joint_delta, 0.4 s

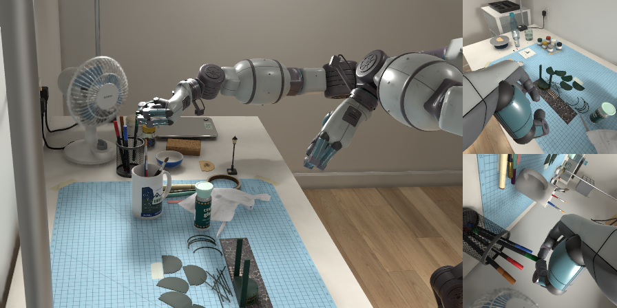R joints 89 43 -51 62 121 -27 -151, 1071 -365 940, 99 -6 -14, 5 99 -12, 0, tips 25 45 134, 28 68 136, 9 56 79. L joints 130 35 -98 123 59 -101 162, 701 54 994, 39 -30 -87, -41 -90 13, 9, tips 25 -37 133, 26 -79 135, 9 -55 92. Torso joints 377. Camera 1136 1190 1555, -20 -88 -42, -98 18 8

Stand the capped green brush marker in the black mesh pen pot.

R475484525485503496467501t506527484i506474478m500500500 L500500500500500500500499t500500500i500500500m500500500
